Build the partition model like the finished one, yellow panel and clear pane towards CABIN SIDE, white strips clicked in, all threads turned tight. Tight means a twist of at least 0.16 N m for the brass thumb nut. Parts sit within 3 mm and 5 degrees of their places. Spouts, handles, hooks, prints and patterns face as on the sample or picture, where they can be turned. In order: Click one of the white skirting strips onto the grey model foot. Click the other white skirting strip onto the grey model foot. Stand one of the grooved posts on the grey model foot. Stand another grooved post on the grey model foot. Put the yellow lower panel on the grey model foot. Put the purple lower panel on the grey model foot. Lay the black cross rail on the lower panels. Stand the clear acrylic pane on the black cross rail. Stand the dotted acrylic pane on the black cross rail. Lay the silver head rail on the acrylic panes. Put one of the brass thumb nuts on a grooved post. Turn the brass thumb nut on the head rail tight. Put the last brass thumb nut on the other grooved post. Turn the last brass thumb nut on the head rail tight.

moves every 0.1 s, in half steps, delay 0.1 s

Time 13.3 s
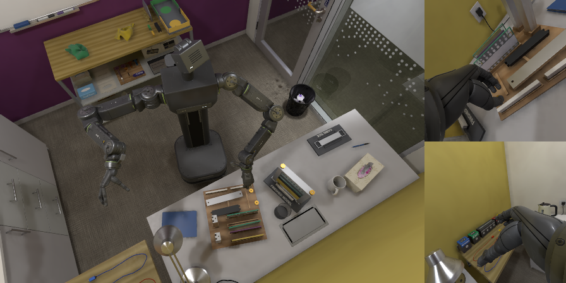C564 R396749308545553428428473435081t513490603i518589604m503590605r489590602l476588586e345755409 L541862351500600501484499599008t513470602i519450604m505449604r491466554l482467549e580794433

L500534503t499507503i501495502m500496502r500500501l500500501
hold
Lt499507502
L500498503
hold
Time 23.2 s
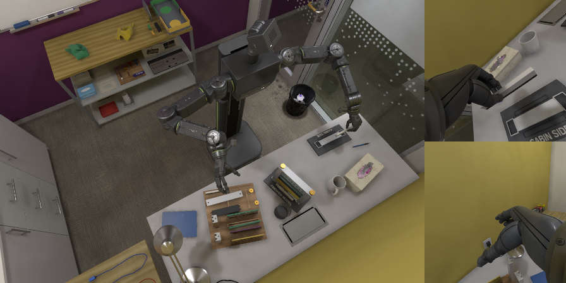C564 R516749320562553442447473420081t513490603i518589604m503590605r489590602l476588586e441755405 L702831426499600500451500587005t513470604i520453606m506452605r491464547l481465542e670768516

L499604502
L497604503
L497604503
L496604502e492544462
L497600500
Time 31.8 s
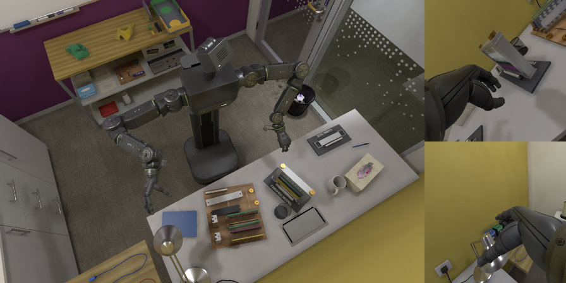C564 R438749299554553434437473427081t513490603i518589604m503590605r489590602l476588586e374755392 L598845399519595477469528591020t513477604i520445606m505444605r491466555l482466549e613769486

B500433481
B500435481
B500437482
B500441483
B500446484
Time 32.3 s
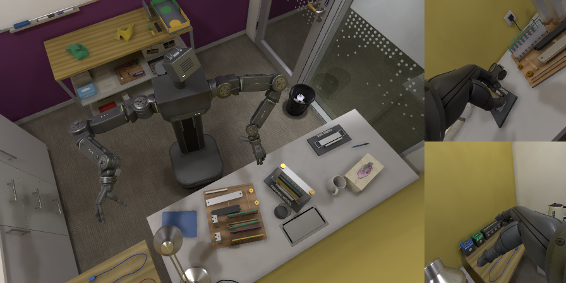C564 R392749291549553431432474432081t513490603i518589604m503590605r489590602l476588586e335755389 L559845380518595476475528593020t513477604i520445606m505444605r491466555l482466549e581769465

B500451486
B500456488
B500463489
B501470491
B501476493
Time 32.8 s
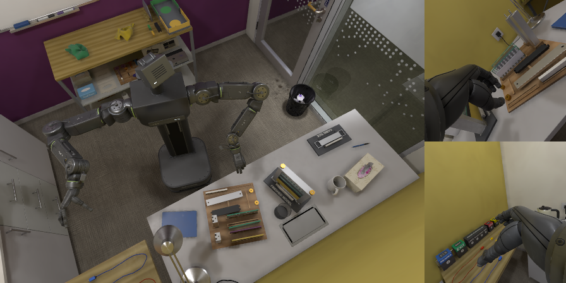C564 R361749288546553428429474435081t513490603i518589604m503590605r489590602l476588586e308755388 L532845368517595475480528594020t513477604i520445606m505444605r491466555l482466549e557769452

B500483496
B500491498
hold
hold
hold
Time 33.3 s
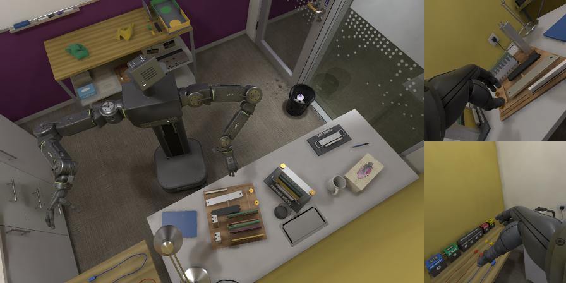C564 R349749287545553428428474436081t513490603i518589604m503590605r489590602l476588586e299755388 L521845364516595474482528594020t513477604i520445606m505444605r491466555l482466549e549768448

hold
hold
hold
hold
hold
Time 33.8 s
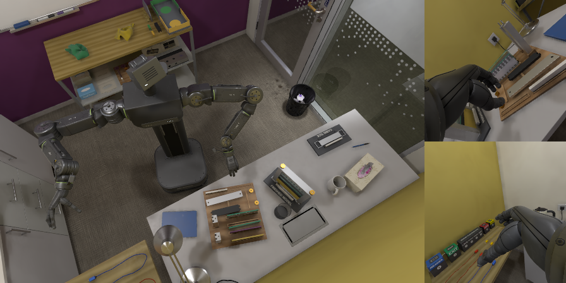C564 R350749287544553428428473436081t513490603i518589604m503590605r489590602l476588586e299755388 L522845364516595474482528594020t513477604i520445606m505444605r491466555l482466549e549769448

hold
L486498489505500504500t500498500i499502500m500501500l501501501
L471498476511502506500t500493499i499505499m500504499r500500499l501501500
L450498454517502511500t500499500i500501500m500501500r500501500l500501501
L434502438523504513500i500499500
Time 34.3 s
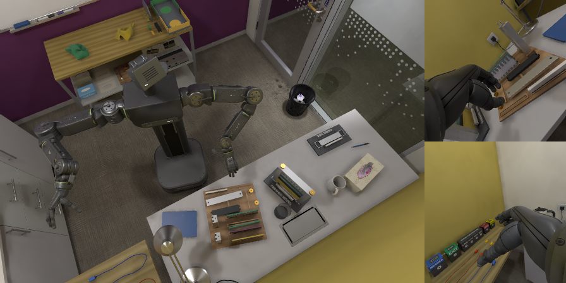C564 R350749287544553428428473436081t513490603i518589604m503590605r489590602l476588586e299755388 L520845362515596477481526595016t513475604i520447605m505446605r491466555l482467550e549770446

L423510430526504516500r500500501
L419524429527506517500
L427546438524504515500
L439566448518504512500
L458582466512502507500
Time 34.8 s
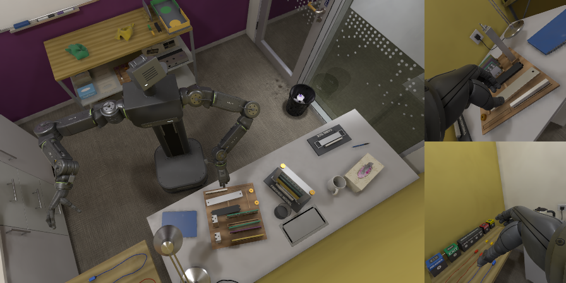C564 R350749287544553428428473436081t513490603i518589604m503590605r489590602l476588586e299755388 L507848350505600492482509598017t513475604i520446605m505446605r491466556l482468550e545785431

L475588480506502505500e468550463
L488580493503500503500
L496564499
L499538502
hold
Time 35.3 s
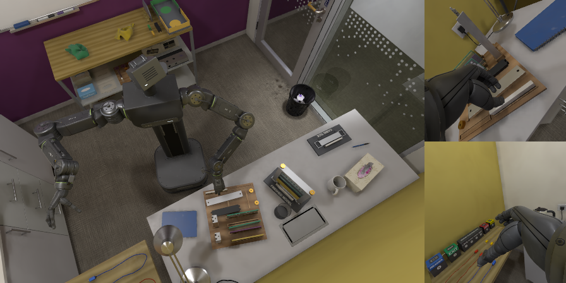C564 R350749287544553428428473436081t513490603i518589604m503590605r489590602l476588586e299755388 L499865344500600500483500599017t513476604i520446605m505446605r491466556l482468550e539795424

L500504503
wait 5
L502498501
hold
hold
L500518503500502500500
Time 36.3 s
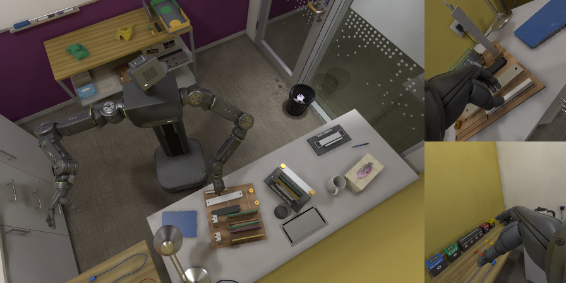C564 R350749287544553428428473436081t513490603i518589604m503590605r489590602l476588586e299755388 L499868344500600500483500599017t513476604i520446605m505446605r491466556l482468550e538796423

L500536503
L499546504
L499542502
L500530503
hold
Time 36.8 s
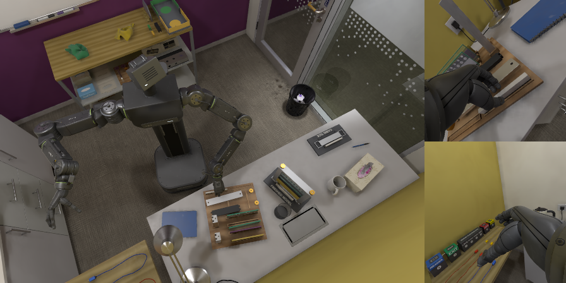C564 R350749287544553428428473436081t513490603i518589604m503590605r489590602l476588586e299755388 L499875344500600500484500599017t513476604i520446605m505446605r491466556l482468550e536799423

hold
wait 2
Lt500495500i500505500m500505500
hold
Li500505500m500505500
Lt500496500i500506500m500505500
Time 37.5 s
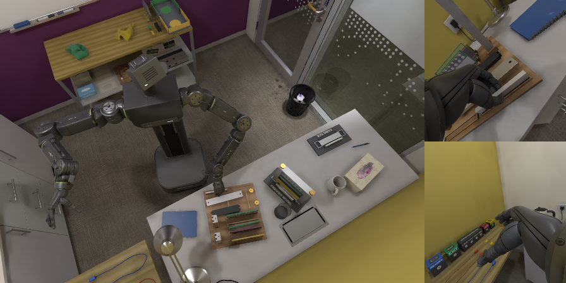C564 R350749287544553428428473436081t513490603i518589604m503590605r489590602l476588586e299755388 L499877344500600500484500599011t513472604i520449606m505449605r491466556l482468550e536800423

Lt500501500i500506500m500505500
Lt500497499i500502499m500502499
Lt501488496i499504498m500504497r500500498l501499498
Lt502479492i498507496m500506496
Lt502478491i498509496m500508495r500500497
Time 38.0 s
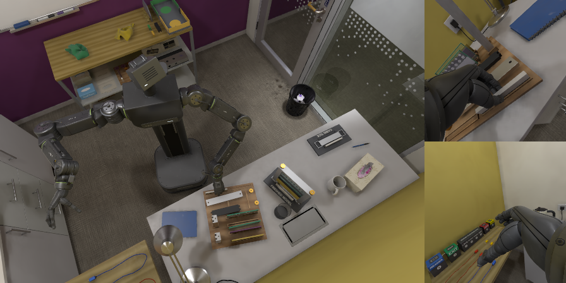C564 R350749287544553428428473436081t513490603i518589604m503590605r489590602l476588586e299755388 L499877344500600500484500599007t513472604i520453606m505453605r491466555l482467550e536800423

Li498510496m499510495l501500498
Lt502481492r500500498
Lr500500498l500500498
Lr500500498l500500498
hold
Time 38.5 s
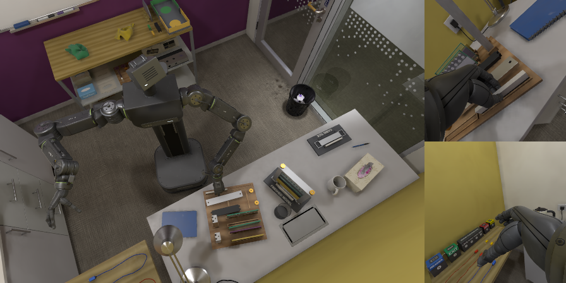C564 R350749287544553428428473436081t513490603i518589604m503590605r489590602l476588586e299755388 L499877344500600500484500599005t513470604i520452605m505452605r492466551l482467546e536800423

L500496503r500500498l500500498
L500484503
L502466501
L502442501r500499498l500499499
L499418502
L500396503e528450500
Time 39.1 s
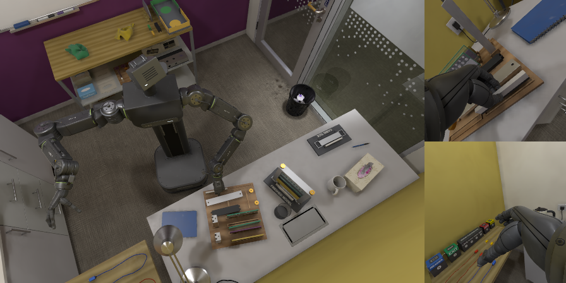C564 R350749287544553428428473436081t513490603i518589604m503590605r489590602l476588586e299755388 L499872344500600500484500599005t513470604i520452605m505452605r492466549l482466544e537798424

L500380503e531442500
L500370503
L500368503
L502366501
L506366502r500499499l500499499
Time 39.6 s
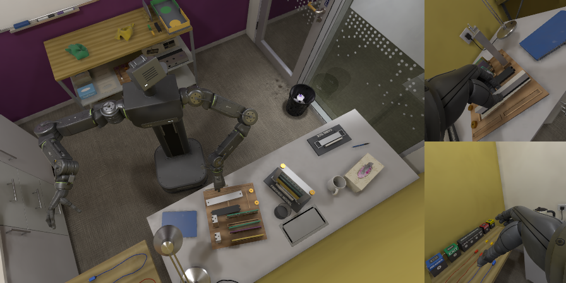C564 R350749287544553428428473436081t513490603i518589604m503590605r489590602l476588586e299756388 L499848344500600500483500599005t513470604i520452605m505452605r492465548l482466544e543787425

L516366505
L531372507
L554384510
L580402513
L603428517
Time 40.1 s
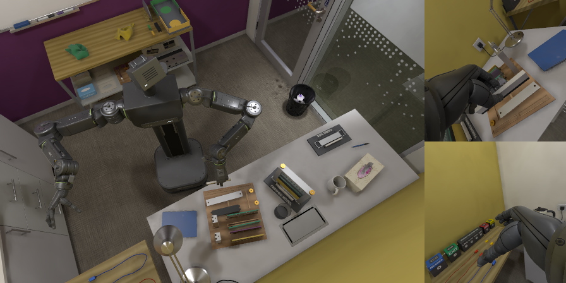C564 R350749287544553428428473436081t513490603i518589604m503590605r489590602l476588586e299755388 L504821345500600500484500599005t513469604i520452605m505452605r492465547l481465543e548775428

L619452519499498502500
L623474520
L620486521
L600494517
L577498514498498499500
